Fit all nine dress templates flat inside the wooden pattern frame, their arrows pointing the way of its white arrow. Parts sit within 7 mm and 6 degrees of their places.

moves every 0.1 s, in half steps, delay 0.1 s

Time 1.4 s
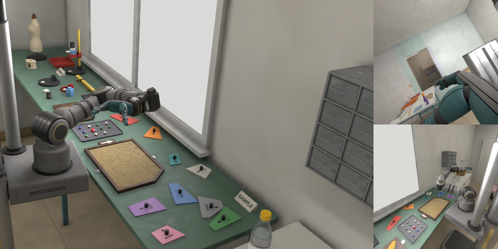C526 R455635533495513401403476502081t513490603i518589604m503590605e433663635

hold
Rm500499500
Ri498500500m500484499
Ri496500500m500463488
Ri496500500m501453468
Ri497500500m502464463
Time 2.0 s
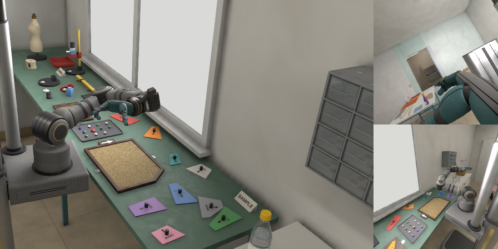C526 R455635533495513401403476502073t513490603i515589604m503563600e433663635

Rm501483472
hold
Rm500498494
Rm500500496
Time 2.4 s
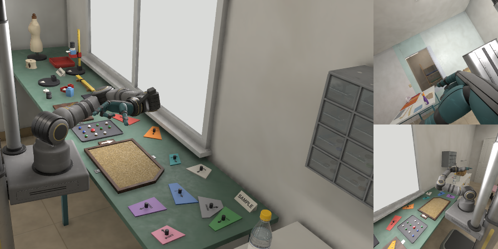C526 R455635533495513401403476502060t513490603i513589604m505537566e433663635

R502512490504500503500t500506501i500495501
R504530478509502508500t500511501i500489501
R506556460518504512500t500512501i500488501
R507580448525506517500t500513500i500487500
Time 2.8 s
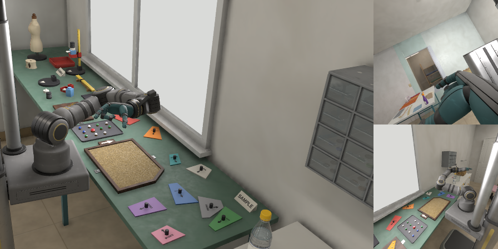C526 R455638531494516401403474501049t513497604i513581605m505537563e433663634

R508606440534506521500t500512500i500487500
R509626438540504525500t500512500i500489500
R509642447546500524500t500507500i500494500
R509652457550498525500t501516498i501485498m501500497
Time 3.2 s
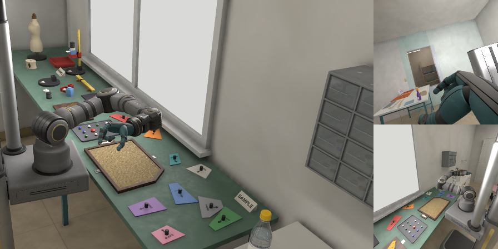C526 R456655522488532406407463499028t513511605i513566605m505537563e438663630

R510658473553494521500t500502500i500498500m501500500
R512660490553490519500t500504499i500494499
R518658512554486515500t499495501i499506501
R522654531557484512500
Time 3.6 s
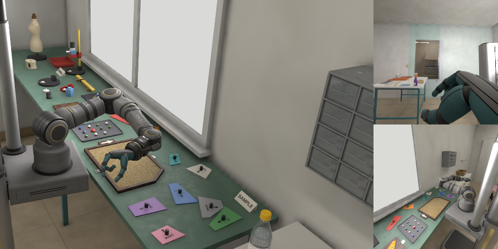C526 R458681518486555418413454484018t513518604i513559605m506537562e441662626

R530644553558480508500e490464498
R538632573558476504500t500499500e481454502
R548616594557472500500
R555598609555468493500
